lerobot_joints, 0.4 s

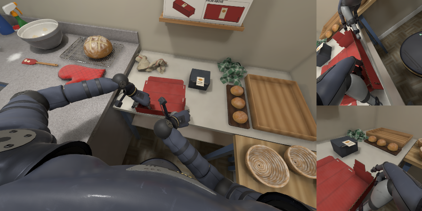R joints 7 3 -58 111 -45 -105 119, 422 -20 61, 52 19 -83, 42 -91 5, 72, tips 15 -12 123, 16 105 124, 6 43 74, -10 40 66, -21 39 60. L joints 43 54 -68 104 -98 56 133, 426 184 18, 0 11 -99, -7 99 11, 73, tips 15 12 123, 16 -108 123, 6 -44 74, -10 -40 66, -21 -39 59. Torso joints 780. Base. Camera 115 16 635, 49 12 -86, 23 -97 0
{"right_j1.pos": 7.1, "right_j2.pos": 2.9, "right_j3.pos": -58.1, "right_j4.pos": 110.8, "right_j5.pos": -44.7, "right_j6.pos": -104.8, "right_j7.pos": 119.1, "right_grip.pos": 75, "right_thumb_x.pos": 15.1, "right_thumb_y.pos": -12.3, "right_thumb_z.pos": 122.8, "right_index_x.pos": 15.7, "right_index_y.pos": 105.5, "right_index_z.pos": 123.7, "right_middle_x.pos": 6.1, "right_middle_y.pos": 43.3, "right_middle_z.pos": 73.8, "right_ring_x.pos": -10.0, "right_ring_y.pos": 40.0, "right_ring_z.pos": 65.7, "right_little_x.pos": -21.1, "right_little_y.pos": 39.2, "right_little_z.pos": 59.8, "left_j1.pos": 42.8, "left_j2.pos": 53.6, "left_j3.pos": -68.3, "left_j4.pos": 103.7, "left_j5.pos": -97.8, "left_j6.pos": 56.2, "left_j7.pos": 132.8, "left_grip.pos": 76, "left_thumb_x.pos": 15.1, "left_thumb_y.pos": 11.9, "left_thumb_z.pos": 123.1, "left_index_x.pos": 15.5, "left_index_y.pos": -107.6, "left_index_z.pos": 122.9, "left_middle_x.pos": 6.1, "left_middle_y.pos": -43.7, "left_middle_z.pos": 74.5, "left_ring_x.pos": -9.8, "left_ring_y.pos": -40.5, "left_ring_z.pos": 66.0, "left_little_x.pos": -21.2, "left_little_y.pos": -39.0, "left_little_z.pos": 59.5, "t1.pos": 780.1, "forward.pos": 0.0, "left.pos": 0.0, "turn_left.pos": 0.0}

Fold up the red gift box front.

{"right_j1.pos": 7.3, "right_j2.pos": 4.3, "right_j3.pos": -57.0, "right_j4.pos": 111.4, "right_j5.pos": -42.5, "right_j6.pos": -103.2, "right_j7.pos": 117.8, "right_grip.pos": 75, "right_thumb_x.pos": 15.0, "right_thumb_y.pos": -12.4, "right_thumb_z.pos": 123.4, "right_index_x.pos": 15.6, "right_index_y.pos": 105.6, "right_index_z.pos": 124.3, "right_middle_x.pos": 6.1, "right_middle_y.pos": 43.3, "right_middle_z.pos": 73.7, "right_ring_x.pos": -10.0, "right_ring_y.pos": 40.0, "right_ring_z.pos": 65.4, "right_little_x.pos": -20.8, "right_little_y.pos": 39.3, "right_little_z.pos": 60.0, "left_j1.pos": 47.8, "left_j2.pos": 55.9, "left_j3.pos": -65.6, "left_j4.pos": 110.0, "left_j5.pos": -95.2, "left_j6.pos": 63.0, "left_j7.pos": 138.2, "left_grip.pos": 75, "left_thumb_x.pos": 15.2, "left_thumb_y.pos": 12.6, "left_thumb_z.pos": 123.4, "left_index_x.pos": 16.2, "left_index_y.pos": -106.9, "left_index_z.pos": 123.1, "left_middle_x.pos": 6.1, "left_middle_y.pos": -43.7, "left_middle_z.pos": 74.6, "left_ring_x.pos": -9.9, "left_ring_y.pos": -40.8, "left_ring_z.pos": 66.1, "left_little_x.pos": -20.6, "left_little_y.pos": -39.0, "left_little_z.pos": 59.4, "t1.pos": 780.0, "forward.pos": 0.0, "left.pos": 0.0, "turn_left.pos": 0.0}
